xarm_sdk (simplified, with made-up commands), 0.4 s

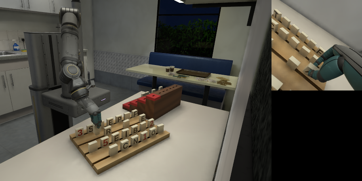R 422 -200 931, 5 16 -98, 96 -29 0, 2, tips 13 28 104, 13 49 105, 6 37 55. Base. Camera 842 -627 1274, -48 81 -32, 85 52 4
arm.set_servo_cartesian([421.9, -199.9, 930.8, 179.8, -10.0, 73.4])
arm.set_gripper_position(26)
arm.move_thumb(12.9, 28.1, 104.2)
arm.move_index(13.3, 49.3, 104.8)
arm.move_middle(5.7, 37.1, 55.4)
base.move(0.0, 0.0, 0.0)

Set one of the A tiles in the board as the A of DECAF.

arm.set_servo_cartesian([429.6, -152.8, 983.7, 184.3, -10.1, 74.1])
arm.set_gripper_position(0)
arm.move_thumb(13.6, 35.0, 102.4)
arm.move_index(14.1, 43.5, 103.1)
arm.move_middle(5.8, 37.6, 52.9)
base.move(-0.1, 0.1, 0.0)
